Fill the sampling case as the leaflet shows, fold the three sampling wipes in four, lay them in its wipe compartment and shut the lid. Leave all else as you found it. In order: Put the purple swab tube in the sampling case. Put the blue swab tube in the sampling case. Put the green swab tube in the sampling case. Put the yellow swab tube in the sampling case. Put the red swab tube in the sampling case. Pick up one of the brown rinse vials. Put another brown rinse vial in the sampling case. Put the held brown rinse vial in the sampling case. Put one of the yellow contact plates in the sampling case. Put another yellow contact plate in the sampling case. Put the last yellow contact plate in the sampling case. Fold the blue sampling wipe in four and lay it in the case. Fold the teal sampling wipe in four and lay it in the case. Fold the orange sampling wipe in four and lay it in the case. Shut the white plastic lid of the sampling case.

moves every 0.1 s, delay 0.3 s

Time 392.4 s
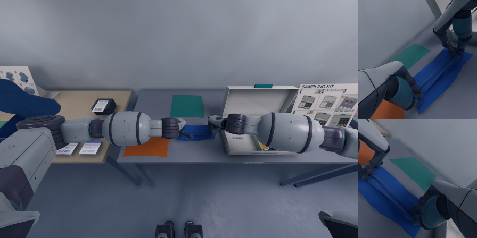C550 R552660358499600501479499598000t520548654i532561655m506560654e653572276 L501661351500600500475500403000t519449653i530441654m507438655e380590309 E500550

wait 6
R500501500 L500501500
R500502500
R500502500 L500502500
R500502500
R500503500
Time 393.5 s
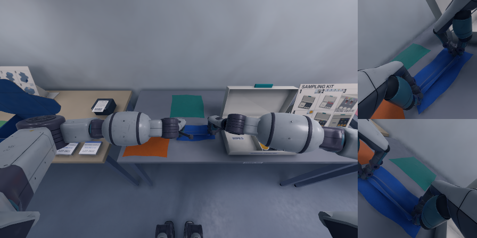C550 R552661358499600501479499598000t520548654i532561655m506560654e653572276 L501661351500600500475500403000t519449653i530441654m507438655e380591309 E500550

R500503500 L500501500
R500502500 L500502500
R500501500
R500501500
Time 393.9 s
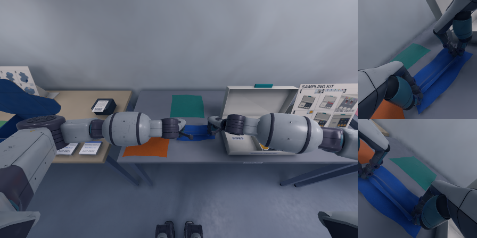C550 R552662358499600501479499598000t520548654i532561655m506560654e653573276 L501661351500600500475500403000t519449653i530441654m507438655e380591309 E500550

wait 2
R500501499t504529488i497484493m500493496 Lt506474489i499514494m500509495
R500501498t502511495i498502500m500506499 L500500499t504489495i500498500m499499498
R500501497t501491498i499516500m500517500 L500500497t503508500i499485502m499486500
R500500496t501483499i499520500m500522500 L500500497t502515501i497479502m499484500
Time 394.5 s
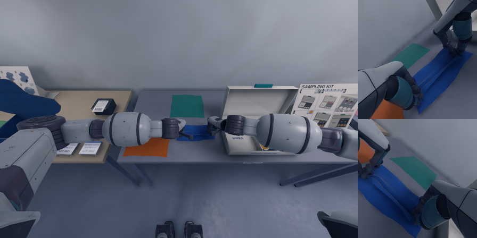C550 R552662357500600501479499598000t520548654i532561655m506560654e653573276 L501662351500600500475500403000t519449653i530441654m507438655e380591309 E500550

R501500496t502479501i499522500m500521501 L500500497t502517501i498482501m500484500
R500500497t500487501i499513499m500512500 L501500497t500510500i499489499m500493499
R499500497t500496500i500504499m500504500 L501500497m500498500
R499500496t500501500m500499500 L500500498m500501500
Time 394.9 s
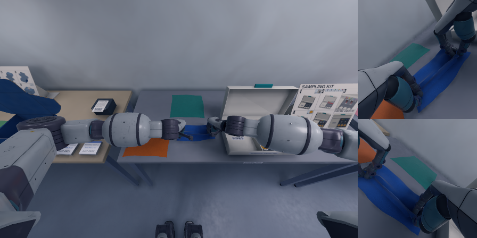C550 R552663356500600501479499598019t521539652i530577655m506578654e654573275 L501662350500600500475500403011t521458653i531428655m506424655e380591308 E500550

R500500496 L499500498t500499500
R500501496 L500501497
R500502497 L500502498
R500503499 L500503499
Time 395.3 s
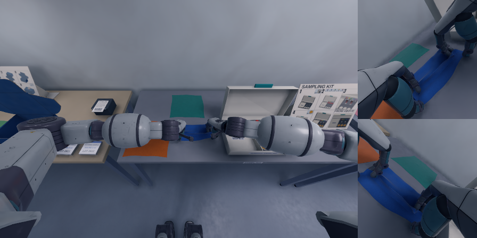C550 R552663354499600501479499598034t521531653i530585654m506585654e654573274 L501662349500600500475500403023t521464653i530421654m506420655e380592308 E500550

R500503500 L500503500
L500503500
hold
hold
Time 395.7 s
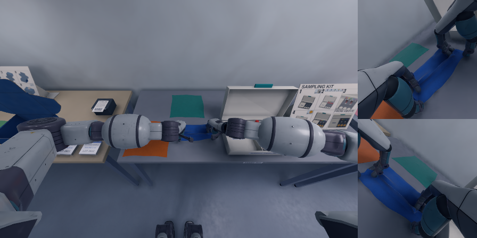C550 R552663354499600501479499598032t521532653i530585654m506584654e654573274 L501663349500600500475500403022t521463653i530421654m506420654e380592308 E500550

Ri500499501
hold
Rm500500501
Rt500499501 Li500500501
hold
R500503500499500500500 L500500501499500500500
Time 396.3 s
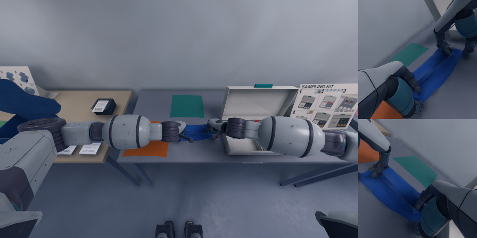C550 R552663354499600501479499598032t521532653i530584655m506584655e654573274 L501663348500600500475500403022t521463653i530421654m506421654e380593308 E500550

R500503500498500499500 L500500501498500501500
R500502500497500499500i500500499 L501499501497500501500
R501501499496500499500t500500499 L501498500496499501500
R501501497495500499500 L500498498496499501500
R500500495496500499500m499501500 L500498496497500501500
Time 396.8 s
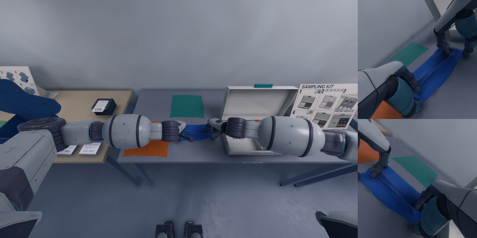C550 R551663354500600499479501598032t521531654i530584655m506584655e654573275 L501663348500600498475498403022t521463653i530421655m506421654e380592309 E500550

R500501493497500499500 L500499493i500500499
R500501492 L500500492
R501501491m500501500 L500500491
R501500491i500500501 L500499492
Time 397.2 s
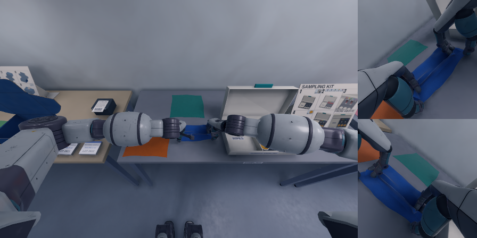C550 R551662352501600494479506598032t521532653i530584654m505584655e653572275 L501662347499600493476493403022t521463653i530421655m506421654e381592309 E500550

R500500492 L500499492
R499498493 L500497494
R500495496 L500495496
R500492498 L500493498e499494503
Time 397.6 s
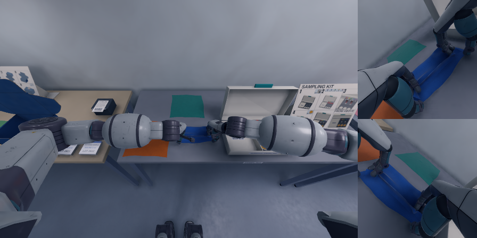C550 R552662348502600493479507598033t521532653i530585655m505585654e654572274 L501662343498600494476493403022t521463653i530421654m506421654e380592308 E500550

R500491499m501500500 L500492498
R500492498 L499492498
R501492498 L499492498
R500493499 L500492499
